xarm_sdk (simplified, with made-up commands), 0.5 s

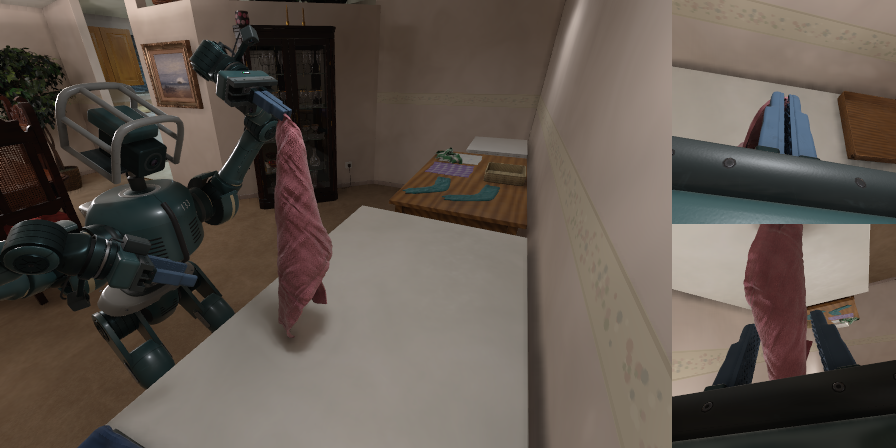R 408 -157 1082, 30 74 -61, -94 33 -6, 50. L 512 55 1352, 90 -7 -43, -7 -100 1, 3. Base. Camera 894 -419 1422, -44 77 -46, 87 49 -2
right.set_servo_cartesian([407.8, -156.5, 1082.3, -174.3, 52.5, -104.6])
right.set_gripper_position(385)
left.set_servo_cartesian([511.7, 55.3, 1351.8, 178.7, -64.4, -3.0])
left.set_gripper_position(22)
base.move(0.0, 0.0, 0.0)

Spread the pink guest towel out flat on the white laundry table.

right.set_servo_cartesian([411.6, -127.7, 1096.8, -173.3, 59.9, -111.6])
left.set_servo_cartesian([537.0, 47.4, 1355.6, 179.5, -64.5, 6.5])
left.set_gripper_position(1)
base.move(0.0, 0.1, 0.0)
